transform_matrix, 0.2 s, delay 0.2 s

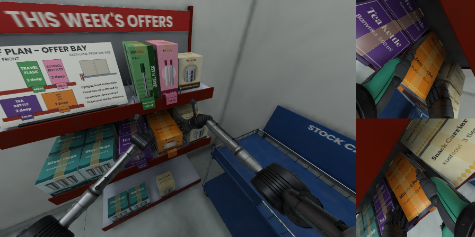R 619 42 960, -5 93 -36, 75 -20 -63, 29, tips 55 104 74, 27 143 97, 4 154 102, -18 144 98, -39 121 87. L 589 83 957, 65 -70 -31, -39 -65 66, 28, tips 55 -104 74, 25 -140 100, 4 -153 102, -18 -144 99, -40 -122 87. Base. Head 0 36. Camera 103 0 1428, 79 0 -61, 0 -100 0
right matrix: 0.655 0.754 -0.047 0.619 0.300 -0.202 0.932 0.042 0.693 -0.625 -0.358 0.960; gripper: 0.029; thumb: 0.055 0.104 0.074; index: 0.027 0.143 0.097; middle: 0.004 0.154 0.102; ring: -0.018 0.144 0.098; little: -0.039 0.121 0.087
left matrix: 0.657 -0.385 0.648 0.589 0.307 -0.649 -0.697 0.083 0.689 0.656 -0.308 0.957; gripper: 0.028; thumb: 0.055 -0.104 0.074; index: 0.025 -0.140 0.100; middle: 0.004 -0.153 0.102; ring: -0.018 -0.144 0.099; little: -0.040 -0.122 0.087
base: 0.000 0.000 0.000
head: 0.001 0.627

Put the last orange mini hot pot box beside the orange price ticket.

right matrix: 0.655 0.754 -0.049 0.565 0.299 -0.199 0.933 0.017 0.694 -0.626 -0.356 0.993; gripper: 0.030; thumb: 0.056 0.104 0.074; ring: -0.018 0.145 0.098; little: -0.040 0.123 0.085
left matrix: 0.655 -0.385 0.649 0.535 0.309 -0.648 -0.696 0.060 0.689 0.657 -0.305 0.991; gripper: 0.029; index: 0.027 -0.143 0.098; middle: 0.004 -0.154 0.101; ring: -0.018 -0.146 0.096; little: -0.040 -0.124 0.084
